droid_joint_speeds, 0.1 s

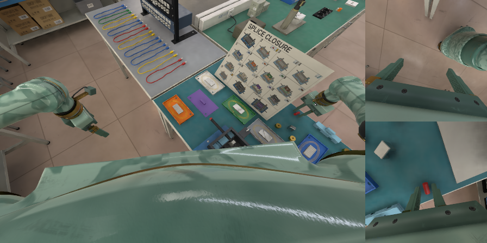R joints 32 61 -35 38 100 -79 -120, 351 -677 20, 1 1 -100, 95 31 2, 28. L joints 48 73 -65 127 98 -97 32, 331 326 145, 0 -1 -100, -76 -65 1, 110. Torso joints 401. Base. Camera 105 -6 614, 40 -4 -92, -10 -99 0

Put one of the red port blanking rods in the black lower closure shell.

[0.00, 0.00, 0.00, 0.00, 0.00, 0.00, 0.00, 0.75, 0.00, 0.00, 0.00, 0.00, 0.00, 0.00, 0.00, 0.00, 0.000, 0.000, 0.000, 0.00]
